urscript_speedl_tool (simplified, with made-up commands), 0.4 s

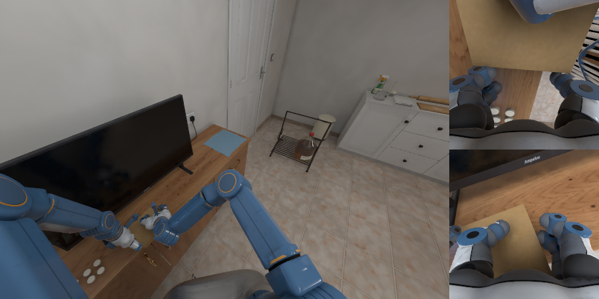R -342 713 349, -60 53 60, 77 20 60, 40, tips 0 -32 116, 15 30 117, -15 30 117. L -410 726 235, 4 100 8, 91 0 -42, 73, tips 0 49 116, 15 -47 117, -15 -46 117. Camera 778, 0 65 76, 100 0 0

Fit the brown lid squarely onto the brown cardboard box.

right: speedl(in_tool([-0.019, -0.001, 0.001, 0.01, -0.03, 0.00]), a=5)
right: rq_move(174)
right: set_thumb([0.000, 0.000, 0.000])
right: set_index([0.000, 0.000, 0.000])
right: set_middle([0.000, 0.000, 0.000])
left: speedl(in_tool([-0.010, 0.006, 0.015, 0.00, -0.01, -0.01]), a=5)
left: rq_move(90)
left: set_thumb([0.000, 0.000, 0.000])
left: set_index([0.000, 0.000, 0.000])
left: set_middle([0.000, 0.000, 0.000])
